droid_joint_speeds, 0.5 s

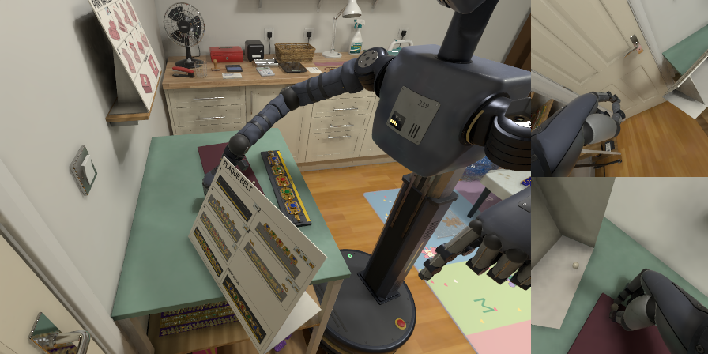R joints 44 47 -63 85 42 -44 46, 606 -262 26, 0 15 -99, 100 0 0, 2, tips 15 33 125, 16 58 127, 7 43 74, -10 40 66, -21 40 59. L joints 68 95 -37 127 91 -83 34, 397 384 414, 0 0 -100, -100 0 0, 0, tips 33 -78 94, 28 -110 121, 5 -40 64, -10 -38 59, -22 -37 55. Torso joints 775. Base. Camera 729 474 718, -31 -72 -62, -93 37 3

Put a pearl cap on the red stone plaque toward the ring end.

[0.02, 0.03, 0.01, 0.06, 0.02, -0.05, 0.00, 1.00, 0.002, 0.011, -0.006, 0.001, -0.009, -0.006, 0.000, 0.000, -0.006, 0.000, 0.000, -0.005, -0.001, 0.000, -0.006, 0.00, 0.00, 0.00, 0.00, 0.00, 0.00, 0.00, 1.00, 0.000, 0.000, 0.000, 0.000, 0.000, 0.000, 0.000, 0.000, 0.000, 0.000, 0.000, 0.000, 0.000, 0.000, 0.000, 0.000, 0.000, 0.000, 0.000]
